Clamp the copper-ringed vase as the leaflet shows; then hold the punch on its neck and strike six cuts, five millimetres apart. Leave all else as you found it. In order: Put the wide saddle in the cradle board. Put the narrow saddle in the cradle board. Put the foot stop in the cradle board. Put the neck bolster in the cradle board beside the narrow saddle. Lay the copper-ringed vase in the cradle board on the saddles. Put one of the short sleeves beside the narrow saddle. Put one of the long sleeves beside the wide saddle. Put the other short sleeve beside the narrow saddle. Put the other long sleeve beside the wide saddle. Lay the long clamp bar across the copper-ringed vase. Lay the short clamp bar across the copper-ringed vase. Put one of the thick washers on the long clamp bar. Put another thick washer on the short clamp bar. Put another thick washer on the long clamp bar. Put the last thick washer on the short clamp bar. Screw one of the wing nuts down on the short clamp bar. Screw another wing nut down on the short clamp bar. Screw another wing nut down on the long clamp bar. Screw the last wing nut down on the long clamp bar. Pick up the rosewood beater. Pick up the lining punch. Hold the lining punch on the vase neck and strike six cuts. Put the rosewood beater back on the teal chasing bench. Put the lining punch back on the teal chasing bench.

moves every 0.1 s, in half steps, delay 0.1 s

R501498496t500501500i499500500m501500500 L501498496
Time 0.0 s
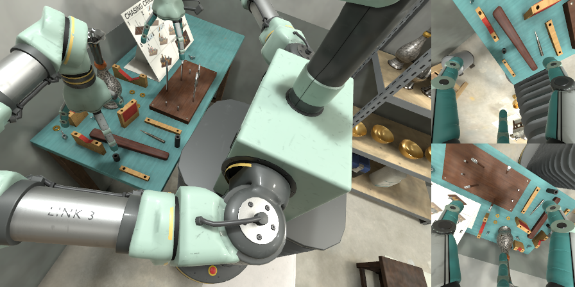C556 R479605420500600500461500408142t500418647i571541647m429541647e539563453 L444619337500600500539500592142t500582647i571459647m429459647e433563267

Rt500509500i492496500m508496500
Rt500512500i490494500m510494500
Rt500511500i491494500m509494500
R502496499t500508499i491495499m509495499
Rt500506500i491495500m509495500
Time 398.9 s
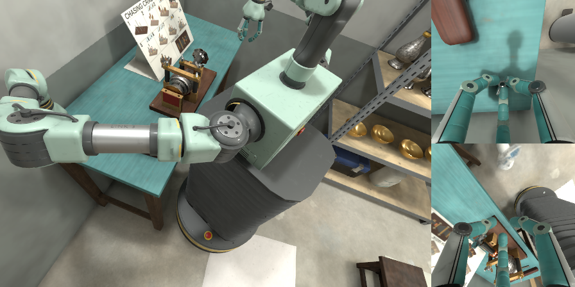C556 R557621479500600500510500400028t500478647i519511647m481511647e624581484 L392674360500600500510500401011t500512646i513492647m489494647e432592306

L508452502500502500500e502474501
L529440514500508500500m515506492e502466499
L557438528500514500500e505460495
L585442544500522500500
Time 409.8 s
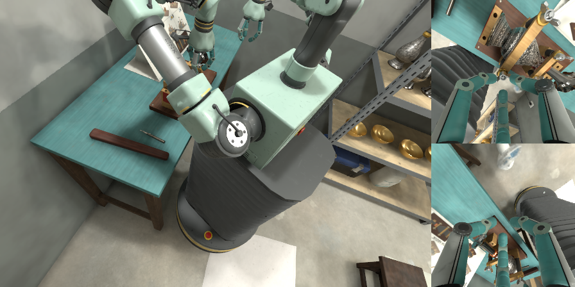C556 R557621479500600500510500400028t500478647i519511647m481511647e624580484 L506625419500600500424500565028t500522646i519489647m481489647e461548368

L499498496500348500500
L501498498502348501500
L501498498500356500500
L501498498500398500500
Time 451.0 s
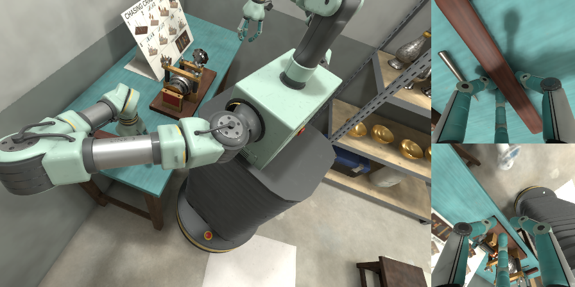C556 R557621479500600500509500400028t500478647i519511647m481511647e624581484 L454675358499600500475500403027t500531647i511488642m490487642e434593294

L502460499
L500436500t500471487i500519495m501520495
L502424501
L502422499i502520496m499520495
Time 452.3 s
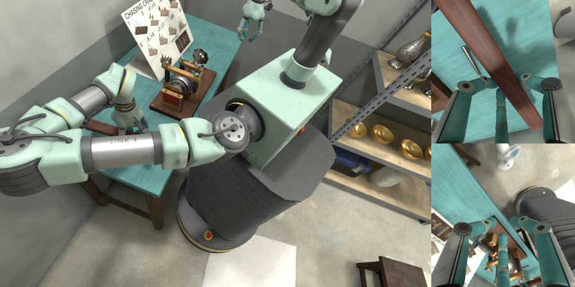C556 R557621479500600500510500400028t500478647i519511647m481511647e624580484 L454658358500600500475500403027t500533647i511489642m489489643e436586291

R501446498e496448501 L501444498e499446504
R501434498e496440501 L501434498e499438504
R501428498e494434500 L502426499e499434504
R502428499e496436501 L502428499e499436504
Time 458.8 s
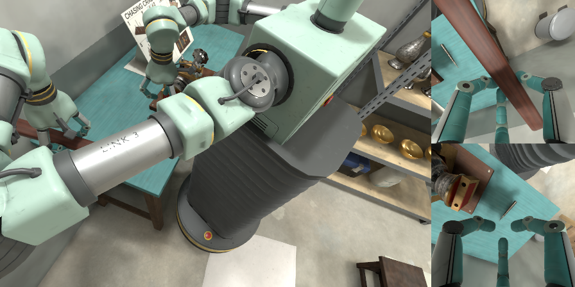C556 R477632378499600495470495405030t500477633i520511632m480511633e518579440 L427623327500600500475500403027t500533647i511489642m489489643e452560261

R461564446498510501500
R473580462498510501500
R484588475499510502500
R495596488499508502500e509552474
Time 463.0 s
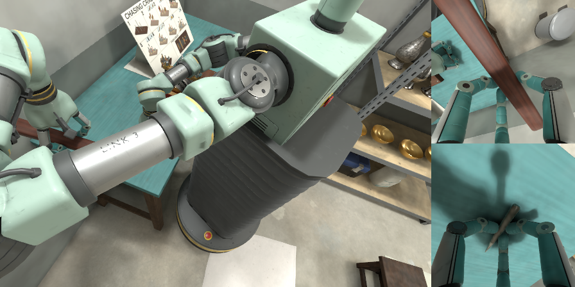C556 R469678368497600494458493410013t500482633i511507633m488507632e521607420 L427623327500600501475500403027t500533647i511489642m489489643e452560261

Ri495497499
Rt500501499i499499498m501499499
Rt500504498i498497496m505498497
Rt500506497i496496495m507496496
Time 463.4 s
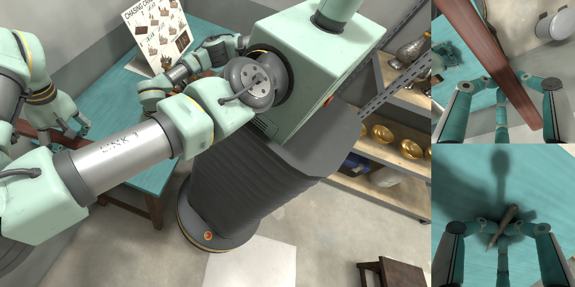C556 R469678368497600494458493410012t500482632i508506633m487507632e521607420 L427623327500600501475500403027t500533647i511489642m489489643e452560261

Rt500506497i495495496m507496496
Ri494495496
hold
hold
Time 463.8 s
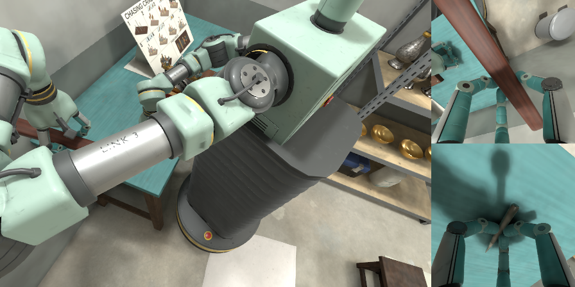C556 R469678368497600494458493410007t500484632i506505632m492506630e521607420 L427623327500600501475500403027t500533647i511489642m489489643e452560261

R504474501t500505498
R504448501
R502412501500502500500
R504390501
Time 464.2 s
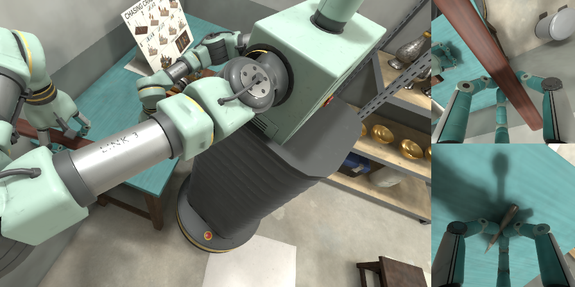C556 R469674368497600494458493410006t500484632i505506631m492506630e521605421 L427623327500600501475500403027t500533647i511489642m489489643e452560261

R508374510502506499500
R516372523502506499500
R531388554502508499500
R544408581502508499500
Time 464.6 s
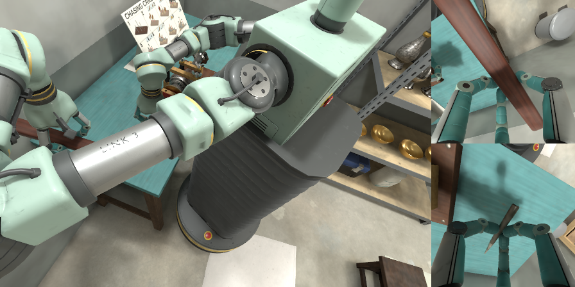C556 R470654371497600495455494411006t500484632i505506631m492506630e517594427 L427623327500600501475500403027t500533647i511489642m489489643e452560261

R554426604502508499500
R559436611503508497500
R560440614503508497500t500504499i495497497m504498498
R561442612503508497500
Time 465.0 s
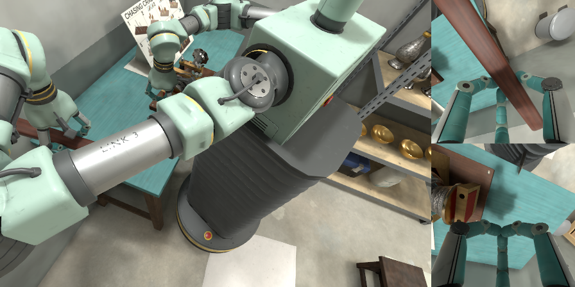C556 R479641387497600497451496413001t500488630i505502630m492503629e522585443 L427623328500600501475500403027t500533647i511489642m489489643e452560261

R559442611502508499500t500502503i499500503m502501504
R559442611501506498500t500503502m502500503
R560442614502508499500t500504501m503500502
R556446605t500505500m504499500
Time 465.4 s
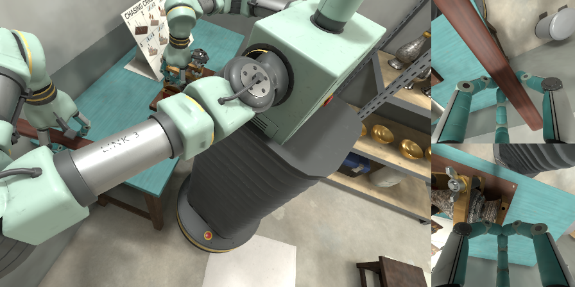C556 R488632406498600498447497415000t500490633i506503634m492503633e533578460 L427623327500600501475500403027t500533647i511489642m489489643e452560261

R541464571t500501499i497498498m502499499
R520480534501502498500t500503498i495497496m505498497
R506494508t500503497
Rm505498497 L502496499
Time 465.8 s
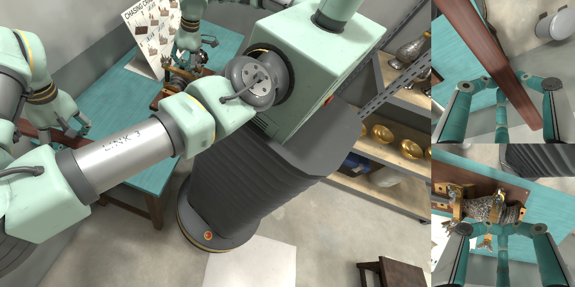C556 R494626418498600498445498417000t500491633i506503634m493503633e543573470 L428623328500600500475500403027t500533647i511489642m489489643e452560261

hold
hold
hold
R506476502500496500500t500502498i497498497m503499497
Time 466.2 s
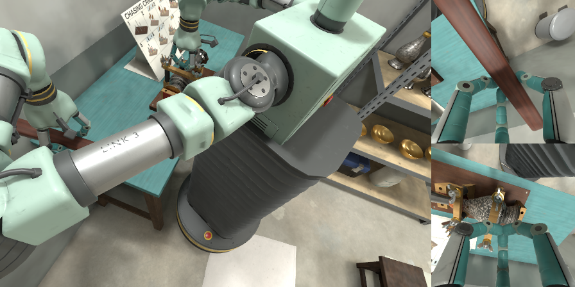C556 R494626418499600498445498417000t500491633i506503634m493503633e543573470 L427623327500600501475500403027t500533647i511489642m489489643e452560261

R509458505500490500500t500496499i504502498m496502498
R530462519500480500500t500489500i512507499m489506500 L502496499
R556490538500474500500t500486501i514508499m487508500
R582522556500470500500t500490501
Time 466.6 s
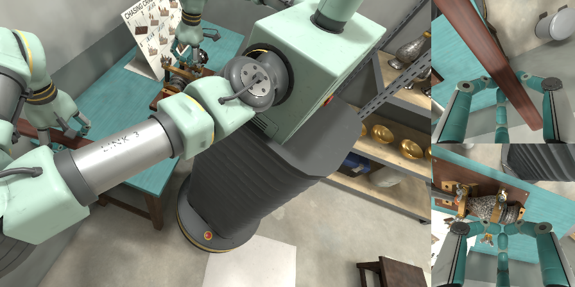C556 R496622419499600499450498413013t500484633i512506632m487507632e544569471 L427623327500600501475500403027t500533647i511489642m489489643e452560261

R594546565500470500500t500495499
R599558569500470500500t500499499
R599562569502472501500
R599562569502472499500
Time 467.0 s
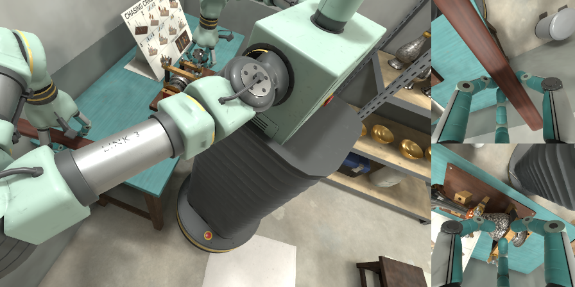C556 R511629430499600498467498406030t500477632i520511632m480511632e559571480 L428623328500600500475500403027t500533647i511489642m489489643e452560261

R600560567502472499500
R600560567501472498500
R599562569500472500500
R599562569500472500500
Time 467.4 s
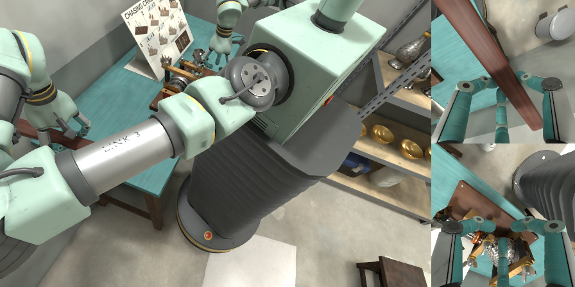C556 R527640442500600499482499402030t500477632i520511632m480512632e579575486 L427623327500600501475500403027t500533647i511489642m489489643e452560261

R599562569502470501500
R596558566502472501500
R589556562502474501500
R573546551502478501500
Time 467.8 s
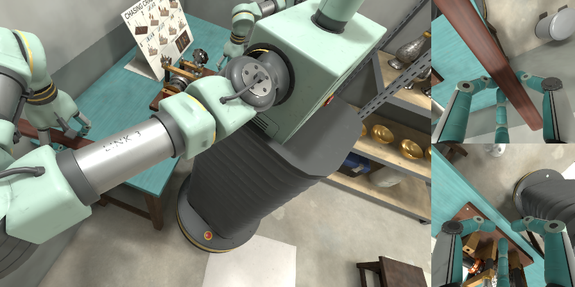C556 R544650453500600499499499400030t500477632i520511632m480512632e601577488 L428623328500600501475500403027t500533647i511489642m489489643e452560261

R558536539502484501500
R535520524500490500500
hold
hold
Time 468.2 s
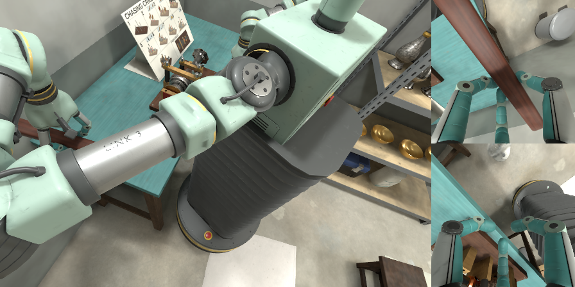C556 R553657460500600500509500400030t500477632i520511632m480512632e615577486 L428623327500600501475500403027t500533647i511489642m489489643e452560261

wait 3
R502498499
hold
hold
R512510487500486500500 L507480512500502500500
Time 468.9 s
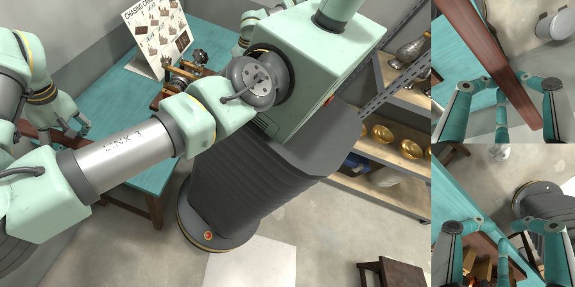C556 R553657460500600500509500400030t500477632i520511632m480512632e615577486 L428623328500600500475500403027t500533647i511489642m489489643e452560261

R523524475500472500500e502502501 L513464528500506500500
R538546461500450500500 L519440551500510500500t500469485i504518496
R543562456502434501500 L526426565499514502500
R539584457500422500500 L528412578499516502500
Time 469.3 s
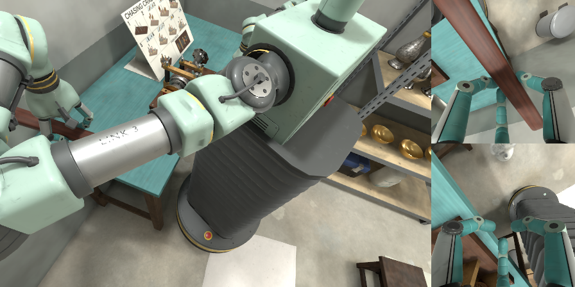C556 R556662456500600500527500404030t500477632i520511632m480512632e615578486 L429617333500600501471501404027t500533647i511489642m489489643e450558264

R529600462500416500500 L531406583500518500500
R518606474500418500500 L531404585500518500500
R510602478499424502500 L531402585500518500500
R506584485499436502500e462536494 L531404585500518500500e470428587
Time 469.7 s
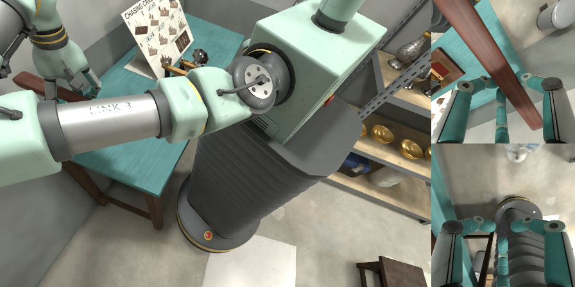C556 R561678450500600500568500427030t500477632i520511632m480512632e613585484 L434602347500600500462500408027t500533647i511489642m489489643e443550275

R504564486499452502500 L531404583500518500500
R504536493502470501500 L530408581500518500500
R503516497 L529412574500516500500
L524428563500514500500
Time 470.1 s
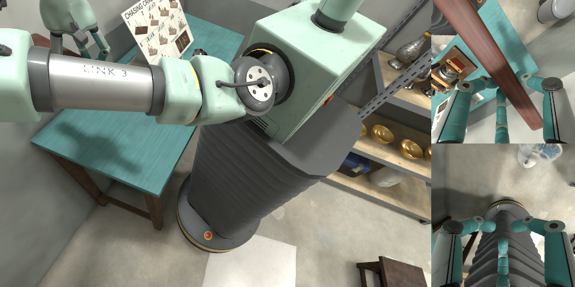C556 R561689448500600500585500448030t500477632i520511632m480512632e608591483 L438587361500600500452500412027t500533647i511489642m489489643e439538289

L520444547500510500500
L513466526
hold
L502492501
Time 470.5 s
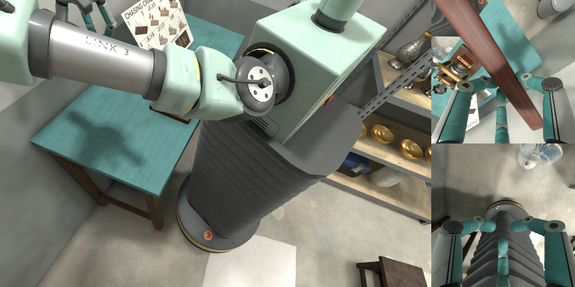C556 R561689448500600500586500449030t500477632i520511632m480512632e607591483 L441579369500600500447500415027t500533647i511489642m489489643e438531299

hold
hold
hold
hold
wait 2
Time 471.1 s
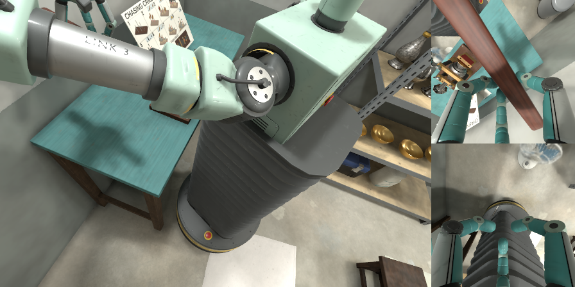C556 R561689448500600500586500448030t500477632i520511632m480512632e607591483 L441578369500600500447500415027t500533647i511489642m489489643e438531299

L501498496
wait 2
L502496499
hold
R501500498 L504498499
R501506498e498508499 L502502499e501504504
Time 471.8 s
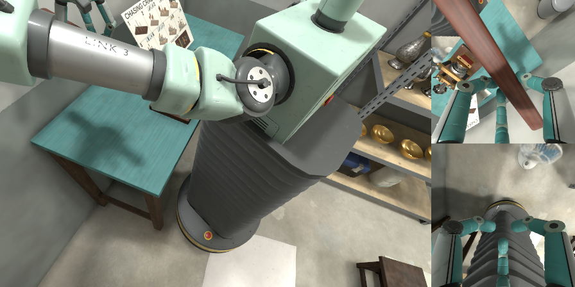C556 R561689448500600500586500448030t500477632i520511632m480512632e607591483 L441579369500600500447500415027t500533647i511489642m489489643e438531299

R501514498e498516499 L502512499e501514504
R502524499e499526502 L502522499e501524504
R502534499e499536502 L502532499e501536504
R502544499e499546502 L502542499e501546504
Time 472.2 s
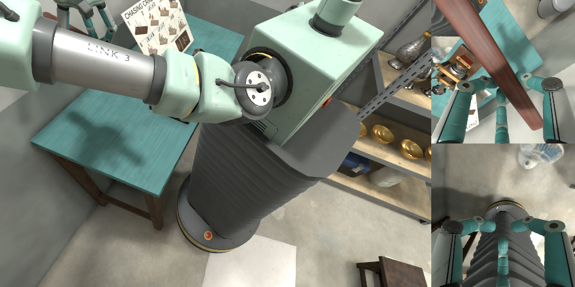C556 R561692448500600500586500448030t500477632i520511632m480512632e607593483 L441582369500600500447500415027t500533647i511489642m489489643e438533299

R502552499e498554499 L502550499e499554504
R501560498e498558499 L502558499e497558503
R501560498e496558499 L502558499e497556503
R501558498e496556499 L502556499e497556503
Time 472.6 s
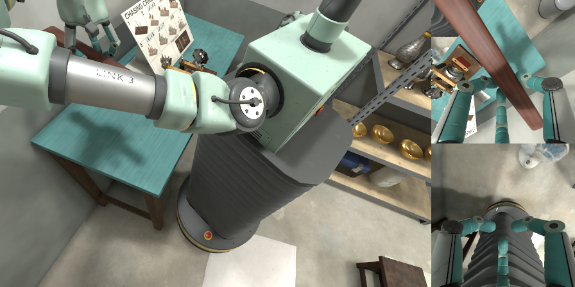C556 R561702448500600500586500448030t500477632i520511632m480512632e607602483 L441591369500600500447500415027t500533647i511489642m489489643e438541299

R502552501e498552499 L502552499e499552504
R502548501e500550500 L502546499e499550504
R502548501e500548500 L502544499e499548504
R501542498e499546502 L502540499e499546504
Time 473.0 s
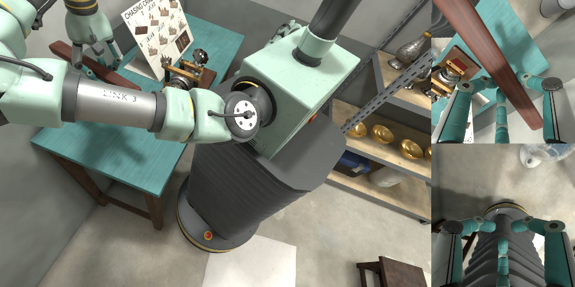C556 R561711448500600500586500448030t500477632i520511632m480512632e607611483 L441601369500600500447500415027t500533647i511489642m489489643e438551299

R501546498e498548501 L502544499e499548504
R501544498e498548501 L502544499e501548504
R502550501e498552501 L502548499e499552504
R502550501e499550502 L502548499e499552504
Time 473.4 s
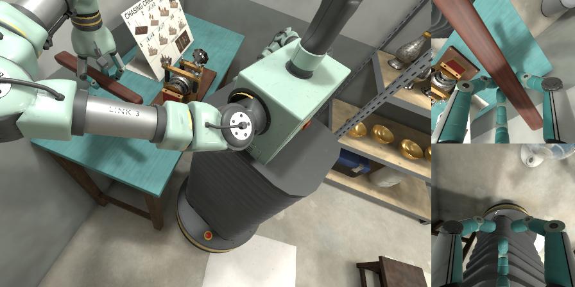C556 R561719448500600500586500448030t500477632i520511632m480512632e607619483 L441609368500600500447500415027t500533647i511489642m489489643e438559299

R502550499e500550500 L502546499e499550504
R501544498e499546502 L502542499e499546504
R501542498e499546502 L502542499e501546504
R501548498e498550501 L502546499e501550504
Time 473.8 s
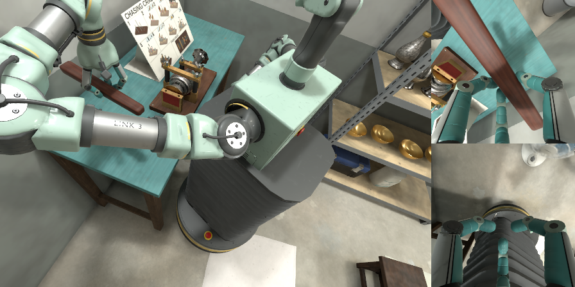C556 R561728448500600500586500448030t500477632i520511632m480512632e607628483 L441617368500600500447500415027t500533647i511489642m489489643e438567299

R502554499e498554499 L502552501e499554504
R502552499e498552499 L502550501e498552506
R502548501e500550500 L502548501e499550504
R500546500e499548502 L502544499e501548504
